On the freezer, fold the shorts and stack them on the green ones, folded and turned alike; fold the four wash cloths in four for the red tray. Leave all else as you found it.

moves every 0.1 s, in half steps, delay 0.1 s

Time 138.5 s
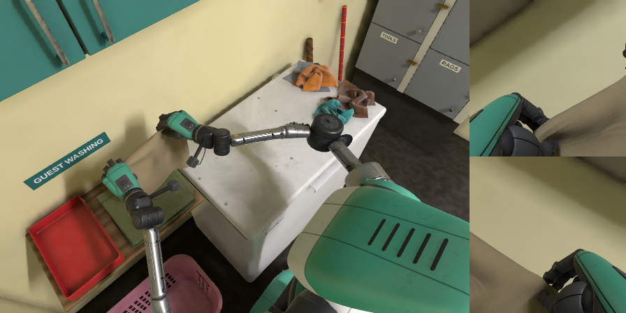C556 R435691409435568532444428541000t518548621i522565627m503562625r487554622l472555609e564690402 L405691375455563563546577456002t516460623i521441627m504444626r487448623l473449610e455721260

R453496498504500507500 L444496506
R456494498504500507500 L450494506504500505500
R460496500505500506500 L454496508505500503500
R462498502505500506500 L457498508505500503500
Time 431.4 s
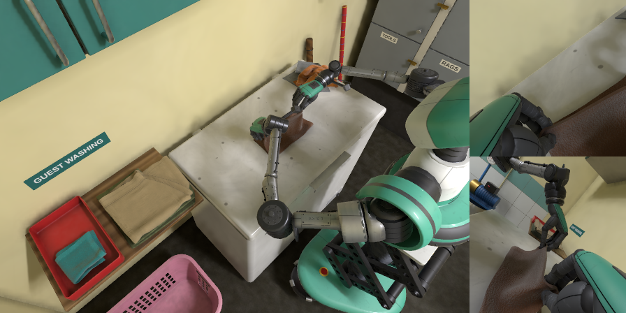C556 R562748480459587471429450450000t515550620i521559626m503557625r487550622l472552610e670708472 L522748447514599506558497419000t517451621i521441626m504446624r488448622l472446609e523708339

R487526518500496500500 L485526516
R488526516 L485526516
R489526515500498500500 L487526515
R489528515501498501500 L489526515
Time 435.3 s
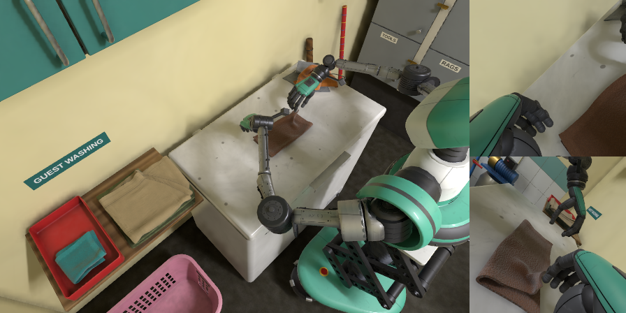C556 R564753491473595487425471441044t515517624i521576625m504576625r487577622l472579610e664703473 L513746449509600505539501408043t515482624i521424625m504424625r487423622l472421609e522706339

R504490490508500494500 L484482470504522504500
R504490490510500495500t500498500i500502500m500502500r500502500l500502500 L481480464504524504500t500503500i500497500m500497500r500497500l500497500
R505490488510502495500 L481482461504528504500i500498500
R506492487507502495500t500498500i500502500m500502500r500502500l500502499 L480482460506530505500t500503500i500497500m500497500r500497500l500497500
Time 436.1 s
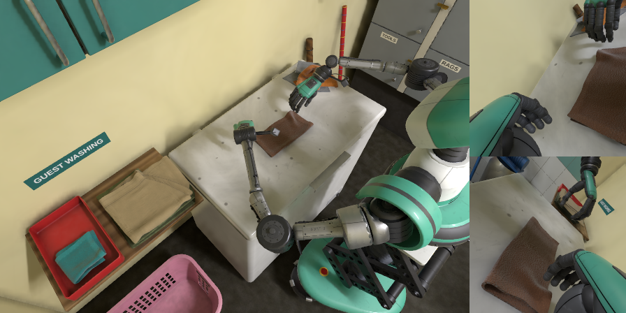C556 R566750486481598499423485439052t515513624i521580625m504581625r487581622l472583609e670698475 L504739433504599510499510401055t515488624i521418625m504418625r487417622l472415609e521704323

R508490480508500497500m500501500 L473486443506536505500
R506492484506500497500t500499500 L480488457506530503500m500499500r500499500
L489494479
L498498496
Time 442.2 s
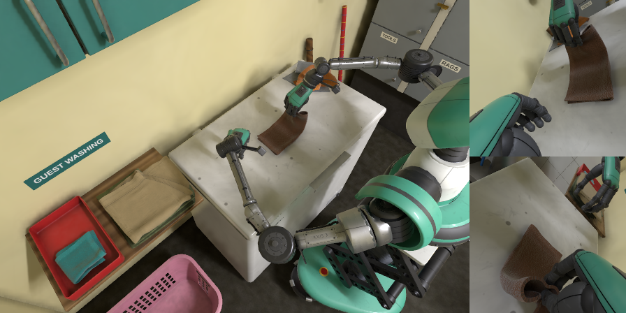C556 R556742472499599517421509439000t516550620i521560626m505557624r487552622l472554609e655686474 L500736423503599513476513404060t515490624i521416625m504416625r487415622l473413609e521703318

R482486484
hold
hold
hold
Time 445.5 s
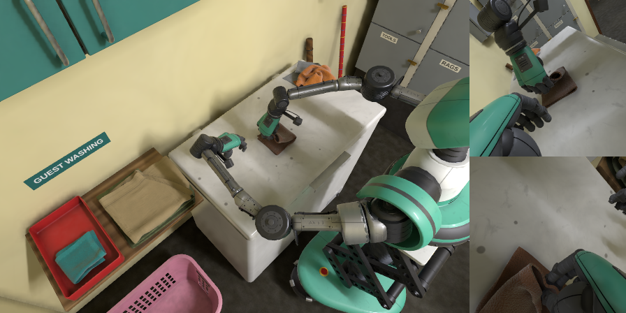C556 R533752452529587539427547450000t516550619i521560626m505557624r487552622l472554609e617685449 L492738416510599510431515429060t515490624i521416625m504416625r487415622l473413609e521702334

Rt501505498i500488496m500497499r500505500l500505501e501516501
R499502499t500488504i500497499m500501500r500507500l499507500
R497502497t499480505i500504500m500506501r501509499l499510500
R498502496i499499499m500503500r500504500l500504500e500512497
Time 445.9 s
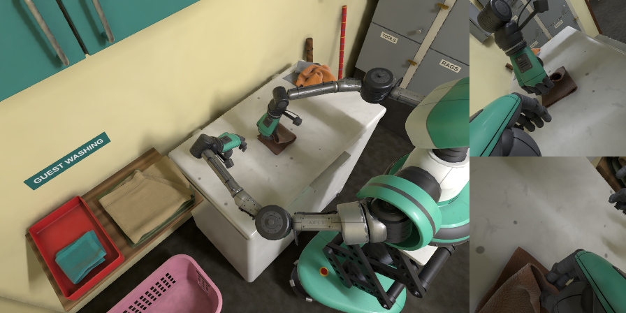C556 R532752452529587539427547450003t516541622i521560626m504559625r487559622l472561609e616687449 L492738416510599510431515429060t515490624i521416625m504416625r487415622l473413609e521703333

R498502496t499483502i500506499m500507500r500507500l501507500e501516499
R497504497499500501500t500496501i500501500m500502500r500502500l501502500e500512497
R496504496t500495500i500507500m500506500r500507500l500507500e498508496
R494502495500500503500t501500500i500503500m500503500r500503500l500503500
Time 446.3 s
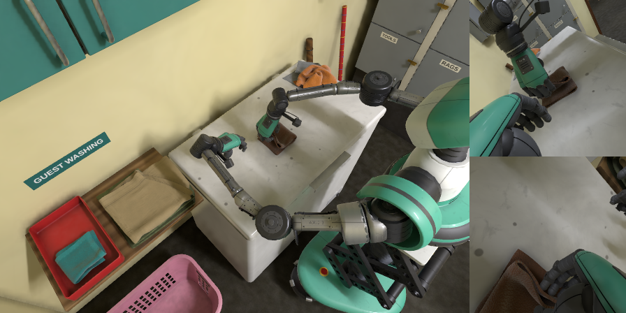C556 R532753451529588538427546450021t515528625i521564625m504564625r488564621l473567609e616690448 L492738416510599510431515429060t515490624i521416625m504416625r487415622l473413609e521702334

R494506492497500506500t500496500i500506500m500505500r500506500l500506500
R490504491493498510500t500499500i500502500m500502500r500502500l500501500
R484508488485496516500t500497500i500503500m500503500r500503500l500503500
R479510484481496521500
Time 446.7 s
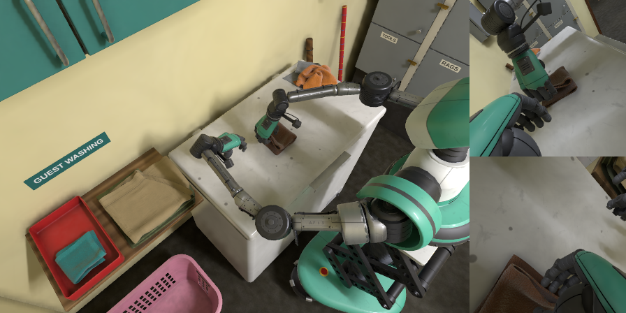C556 R529754449522592534425538446029t515525625i521569625m504569625r487569621l472571609e618692450 L492738416510599510431515429060t515490624i521416625m504416625r487415622l473413609e521702334

R479510481480496525500t500497500i500502500m500502500r500502500l500502500
R478510480479494526500r500502500l500502500
R476508481481496524500i500501500m500501500l500501500
R476504481485498519500t500498500i500502500m500502500r500502500l500502500
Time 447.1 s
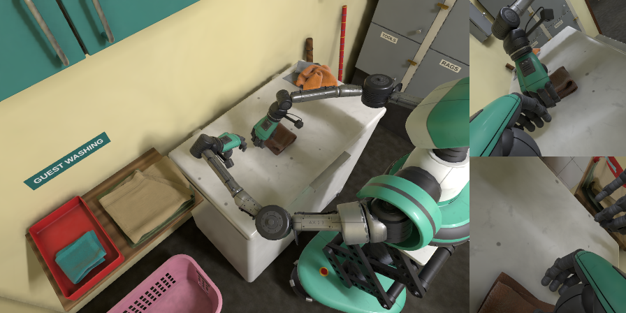C556 R524756445506597522422518440033t515523625i521571625m504571625r487571622l472573609e621697453 L492738416510599510431515429060t515490624i521416625m504416625r487415622l473413609e521702334

R476496481491500513500m500502500l500502500
R478490480493502507500t500498500i500502500m500502500r500502500l500502500
R481484482495502506500t500498500i500502500m500502500r500502500l500502500
R487480485497504506500t500498500i500502500m500502500r500502500l500502500
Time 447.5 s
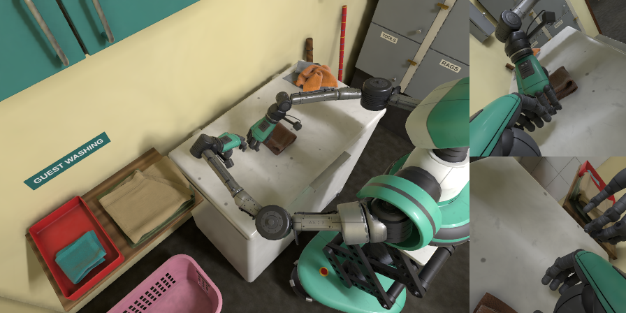C556 R518755440497599515420506440038t515521625i521573625m504573625r487574622l472576609e620700451 L492738416510599510431515429060t515490624i521416625m504416625r487415622l473413609e521702334

R495476493497506506500t500498500i500502500m500502500r500502500l500502500
R501476499496508504500t500498500i500502500m500502500l500502500e509486514
R504476501494508503500t500498500i500502500m500502500r500502500l500502500
R506474500494508503500t500498500m500502500l500502500
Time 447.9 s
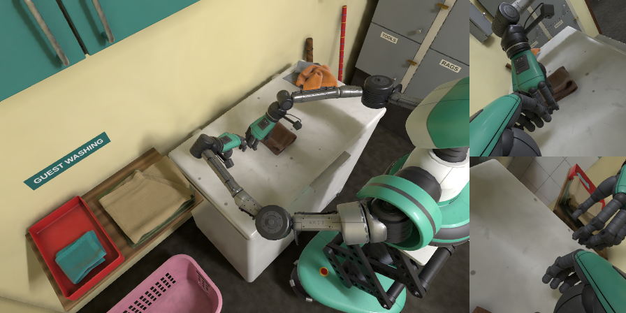C556 R518750439494599512417502444042t515519625i521576625m504576625r487576622l472578609e622697453 L492738416510599510431515429060t515490624i521416625m504416625r487415622l473413609e521702334

R510472501494512503500t500498500i500502500r500502500 L500500500
R513470504494514503500t500497500m500502500r500502500l500502500
R517470508494514500500i500502500
R522468512494514500500i500502500m500502500r500502500l500502500
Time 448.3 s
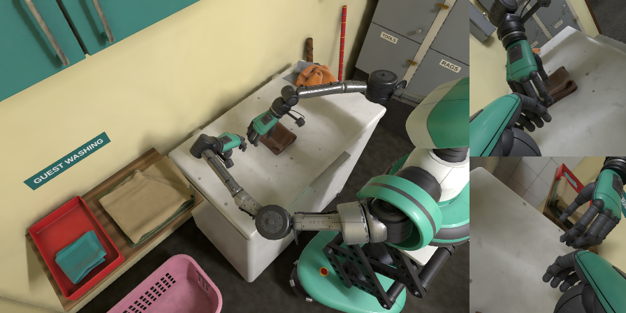C556 R520744440493599508412498452047t514516625i521578625m504578625r487578622l472580609e626695458 L492738416510599510431515429060t515490624i521416625m504416625r487415622l473413609e521702334

R528466514493516502500t501498500
R529468516493516502500
R520480510496510499500
hold
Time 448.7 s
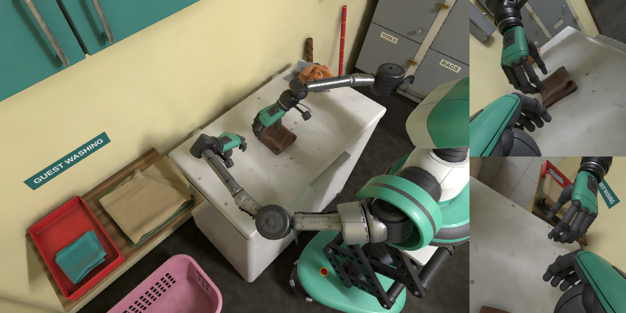C556 R525738443493600505408496461050t515514625i521579625m504579625r487580622l472582609e633693463 L492738416510599510431515429060t515490624i521416625m504416625r487415622l473413609e521702334

hold
hold
hold
hold
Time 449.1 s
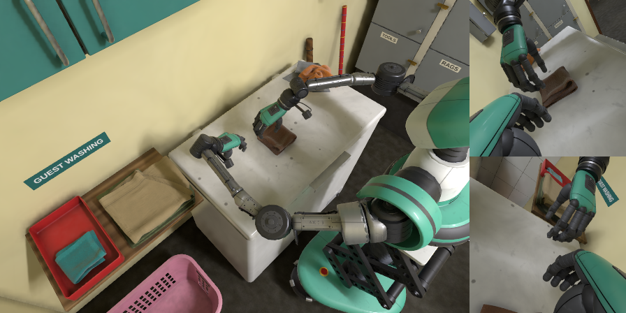C556 R525738443494600505408496461050t515514625i521579625m504579625r487580622l472582609e633693463 L492738416510599510431515429060t515490624i521416625m504416625r487415622l473413609e521702334

Lt500503500i499497500m500505498r500501500
Lt500509501i497490501m500519490r500516495l501507501
Lt501516500i496483500m502537470r501538478l503528495
Lt501518499i496483498m502533456r502540459l506547473
Lt500513498i497490497m503519462r503525452l505538455
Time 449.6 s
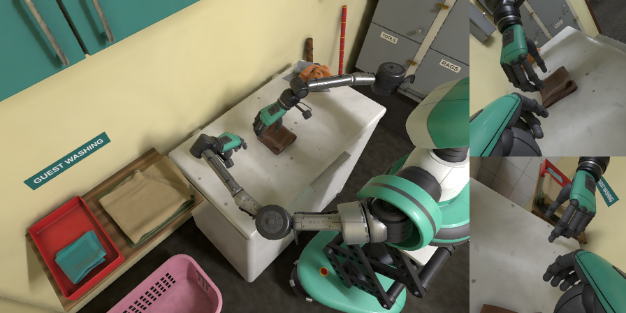C556 R525738443494600505408496461050t515514625i521579625m504579625r487580622l472582609e633693463 L492738416510599510431515429066t515506625i517398625m505452595r488452599l476445602e521702334

Lm501503483l503517461
Lm500501494l500500480
Lm500500497l500499492
Lt500497501i500499500r500500499
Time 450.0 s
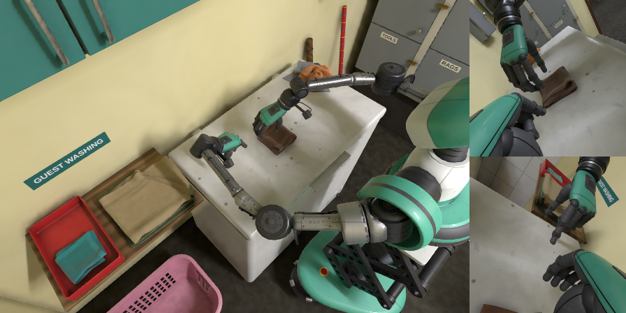C556 R525738443494600505408496461050t515514625i521579625m504579625r487580622l472582609e633693463 L492738416510599510431515429070t515512623i515398625m506456576r490460567l478461563e521702334

R521492516499508501500 L507500504499502501500t500497501l501499497
R547482537497518503500e557486536 L516504512t500495501i500501500l501499498
R565476551496524504500e576482542 L524506519499502501500t500493502i500505501
R569476552494526503500e580484537 L526506519497502503500t500499500i500501500
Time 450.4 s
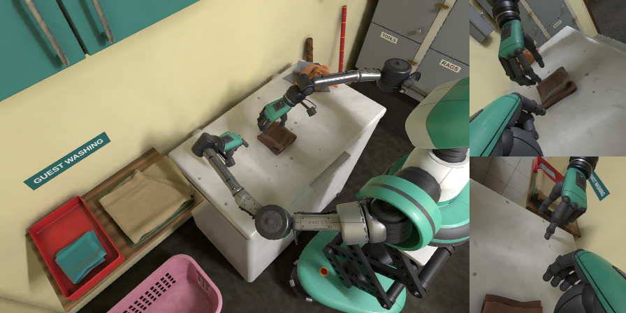C556 R533735449492600504404494472050t515514625i521579625m504579625r487580622l472582609e643691469 L495739418510599509430514430064t515507625i515400625m506456574r490460566l479461560e521703334

R569478552496526502500 L525506517t500498501i500502501
R567482551496524502500 L524508519499502501500t500486502i500515502m500500498r500500498l500500499
R566482549496524502500 L524506519t500498500i500504500m500501500r501500500l500501500
R569486549494524500500 L525506520499502501500t500500499i500500499m500500501
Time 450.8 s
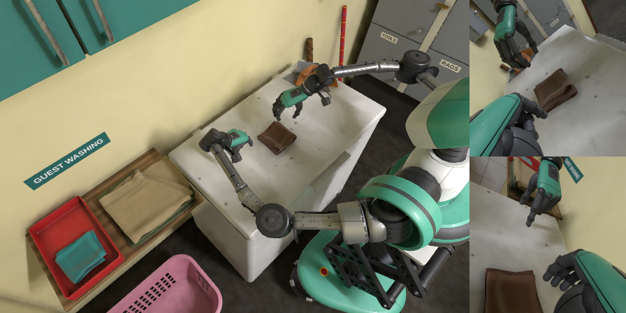C556 R548731460490600502401491490050t515514625i521579625m504579625r487580622l472582609e660689475 L500740422508599508429512430049t515498626i515411627m506456573r490460565l479461559e521704336

R569490549496524502500 L525508520499502501500t500504498i500496498m500500501r500500501l500500501
R570494548496524502500e577492505 L526508521499502501500t500499499i500502499
R569496546496524502500 L526508521499502501500t500497500i500504500
R569498546494524503500 L525508520t500495500i500503500
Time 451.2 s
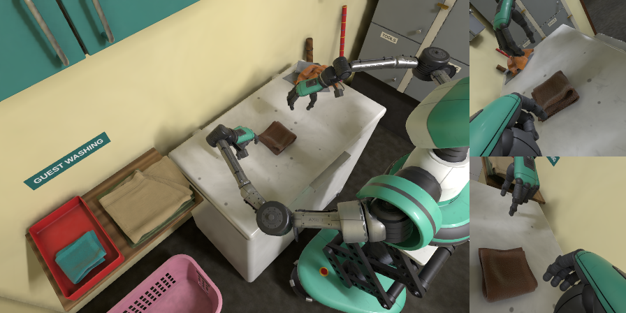C556 R561729469489599501401489506050t515514625i521579625m504579625r487580622l472582609e672688476 L505742426508599507428510431054t515501624i515408625m506456574r490460566l478461560e522705337

R570500545496524502500 L526510519499500501500t500495500i500502500
R570500545496524502500 L526510521499500501500t500497500i500504500
R570500545496524502500 L528510523500502503500t500485500i500517500m500500498r500500498l501500498
R571500546494524503500 L528510523t500498500i500502500m499500500r500501500l501500500
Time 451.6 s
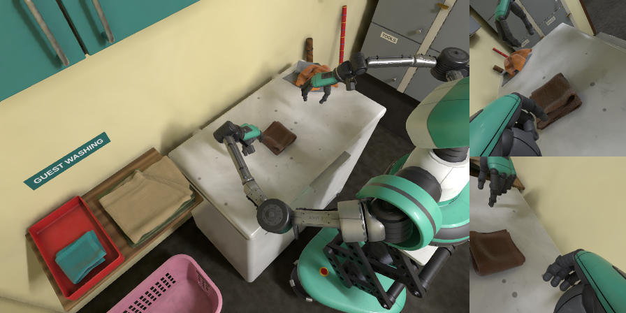C556 R578729480487599500405487527050t515514625i521579625m504579625r487580622l472582609e692688473 L511745431506600506427508432042t515493625i515416626m506456574r490460566l479461560e523707340

R573500545494524503500 L528510523499500501500t500499500m500500501r500500501e502500513
R571500543496524502500 L528512523499500501500t500501500i500496500m500500501r500500501l500500501e501500514
R571500543496524502500 L529512524t500500499i500499500
R571500543496524502500 L528512526499500501500t500501500
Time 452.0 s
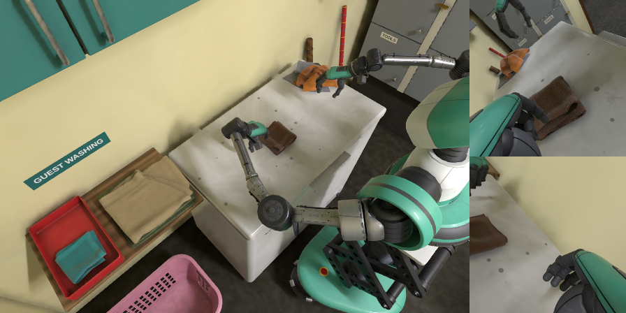C556 R594729490484599499411486544050t515514625i521579625m504579625r487580622l472582609e707688468 L517747437505600505427507432040t515491625i515415626m506456574r490460566l479461560e523707343

R571500543494526503500 L529512524t500499500i500502500
R573500542496526504500 L529512524499502501500t500491500i500509500m500500499r500500498l500500498
R573498542497524503500 L529512524t500497500i500502500m500501500r500500499l500500499
R573500542496524502500 L530512527499500501500t500489499i500511499m500500499
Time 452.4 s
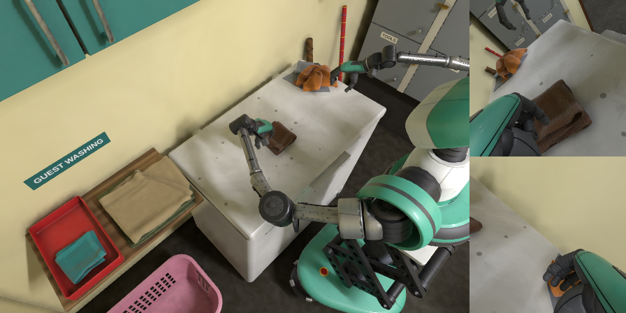C556 R609729499481598499422486560050t515514625i521579625m504579625r487580622l472582609e719686460 L523750442504600504426506433032t515486624i515421626m506456574r490460565l479461559e525709348

R552500529496518502500 L521510519t500502500i500497500m500500501r500500501l500500501
R522500512 L509504508
hold
hold
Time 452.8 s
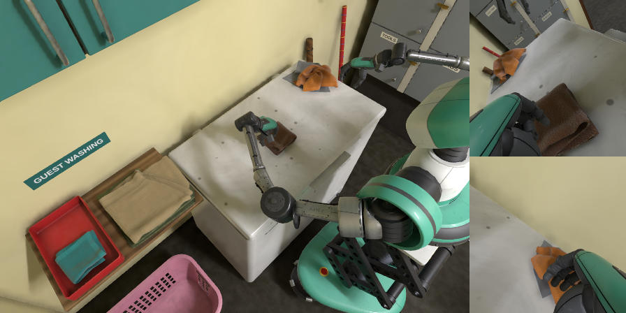C556 R616729503480598499427486567050t515514625i521579625m504579625r487580622l472582609e723685457 L526751445504600503427505432035t515487624i515418626m506456575r490460566l478461560e526709350

hold
hold
L501512499
L501524499
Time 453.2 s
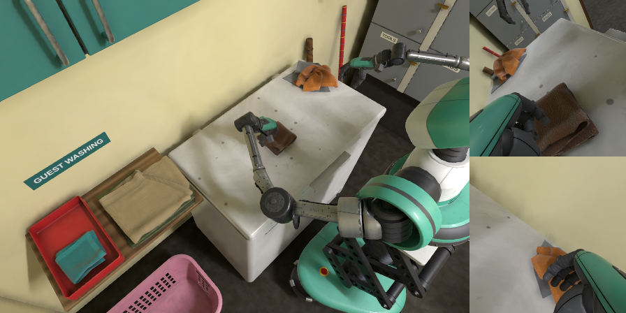C556 R616729503480598499427486567050t515514625i521579625m504579625r487580622l472582609e723685457 L526752444504600503427505432035t515488624i515418626m506456575r490460566l478461560e526710349

L499528499499500501500
L499526499500500503500
L500522500
L500516500
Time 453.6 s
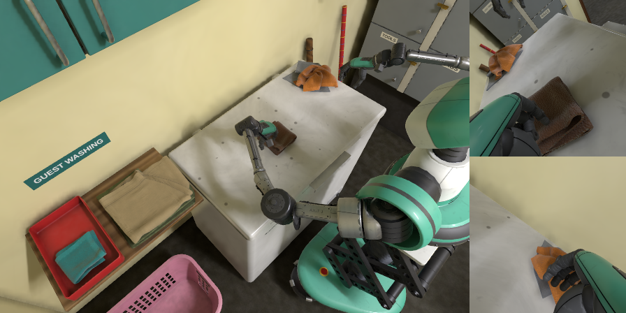C556 R616729503480598499427486567050t515514625i521579625m504579625r487580622l472582609e723685457 L525758444503600503427504432035t515488624i515418626m506456575r490460566l478461560e527712349

L499512499
L498508496
L492504488
L483502477
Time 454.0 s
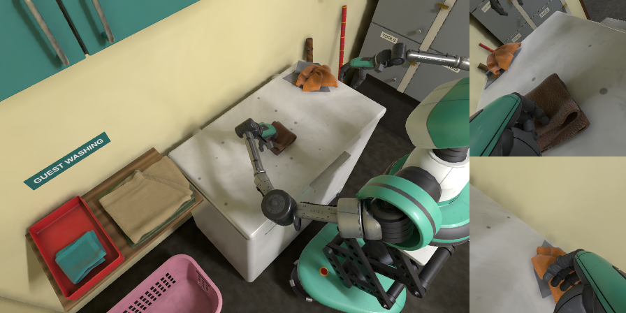C556 R616729503480598499427486567050t515514625i521579625m504579625r487580622l472582609e723685457 L525760443503600503427504432036t515488624i515417626m506456575r490460566l478461560e527713348

L471500463499498501500i500502500e489492468
L461500448499496501500e485490457
L453502438500496500500e488494448
L453502433i500502499e489496447
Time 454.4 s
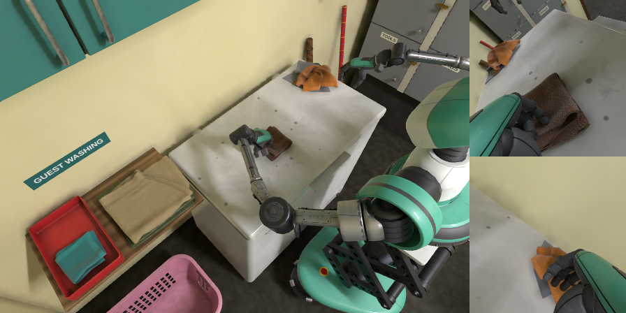C556 R616729503480598499427486567050t515514625i521579625m504579625r487580622l472582609e723685457 L517760433502600503428504431036t515488624i515417626m506456575r490460566l478461560e524711339

L455502434499498499500
L456500438
L462500444500498500500i500502500
L466502448
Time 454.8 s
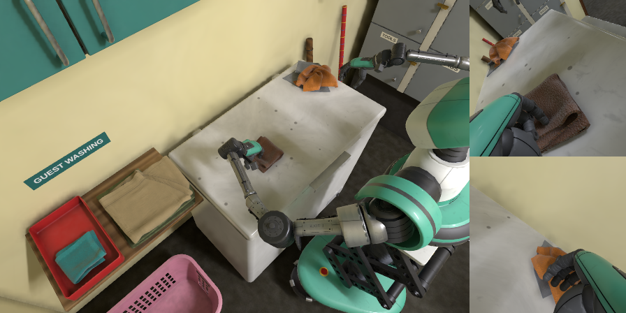C556 R616729503480598499427486567050t515514625i521579625m504579625r487580622l472582609e723685457 L508760420503600503429504430036t515488624i515418625m506456575r490460566l478461560e523711329

L468502449499498501500
L469500448i500501501
L471500449499498499500
L471502449499498499500
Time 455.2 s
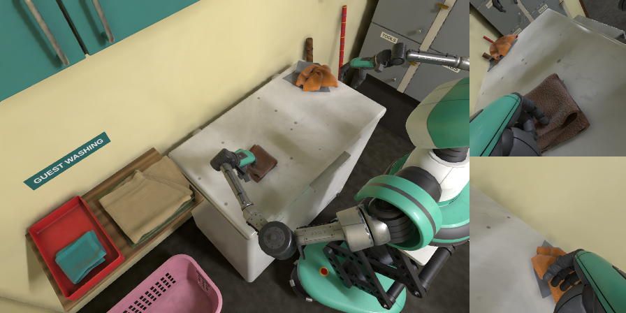C556 R616729503480598499427486567050t515514625i521579625m504579625r487580622l472582609e723685457 L501760409502600503430504429036t515488624i515418626m506456575r490460566l478461560e523709321

L471502449
L471500449499498501500
L472502450e501484469
L474502452500498500500
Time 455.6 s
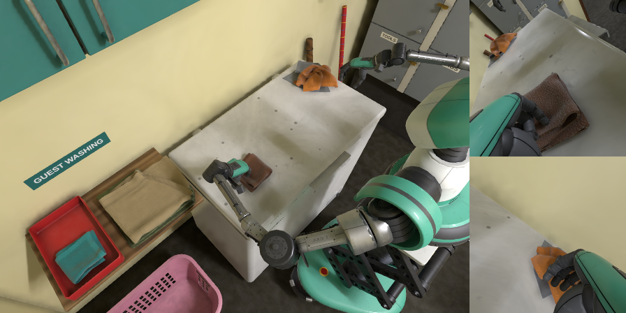C556 R616729503480598499427486567050t515514625i521579625m504579625r487580622l472582609e723685457 L495760398502600503431504428036t515488624i515418626m506456575r490460566l478461560e523707315

L474500452
L474502452
L472502456
L475502459
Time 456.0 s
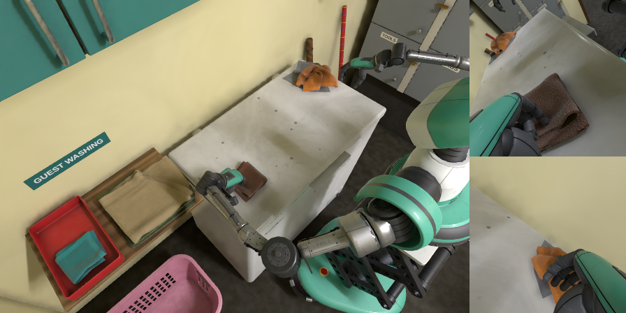C556 R616729503480598499427486567050t515514625i521579625m504579625r487580622l472582609e723685457 L490760388502600503431504427036t515488624i515418626m506456575r490460566l478461560e524705310

L475502459500500500500
L474502460501500499500i501502499
L474504463504500496500
L476504464507500493500
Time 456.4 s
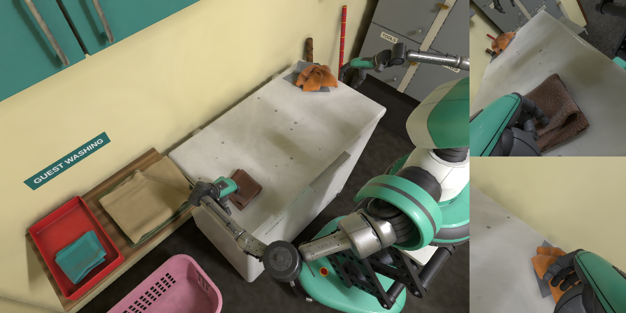C556 R616729503480598499427486567050t515514625i521579625m504579625r487580622l472582609e723685457 L485760379504600505432507427036t515488624i515419625m506456575r490460566l478461560e524705307

L477506463508500491500
L477506466509500490500
L477506468511500491500i500502501
L479506470511500491500
